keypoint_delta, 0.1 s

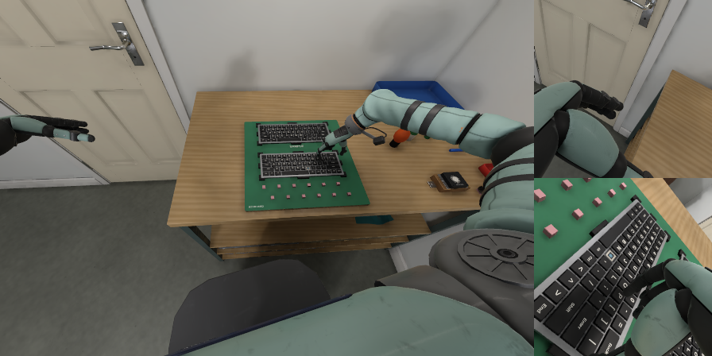R 239 498 420, 12 99 1, -99 12 -3, 47, tips 12 -1 102, 13 80 104, 5 36 62. L -338 257 260, 68 57 46, 70 -33 -63, 81, tips 13 10 103, 18 -89 104, 3 -89 105. Camera 1359, 3 84 54, 100 -3 0

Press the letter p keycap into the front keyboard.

R505508500495501500504500500t500501500i500500500 L500500500
